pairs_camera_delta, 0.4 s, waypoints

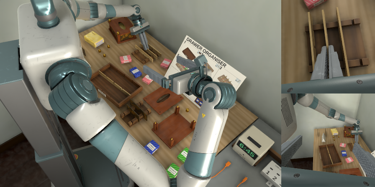R 79 -100 883, -51 -41 76, 86 -29 42, 128. L 39 -314 1754, 31 85 43, -78 49 -40, 4. Base. Camera 1205, 0 -63 -78

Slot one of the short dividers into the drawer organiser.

R: position x=+0 y=+0 z=+0 | L: position x=-1 y=-13 z=-23 rotation rx=+0.5 ry=-1.1 rz=-1.3 grip=-4 | base forward=+0 left=+0 turn_left=+0.0
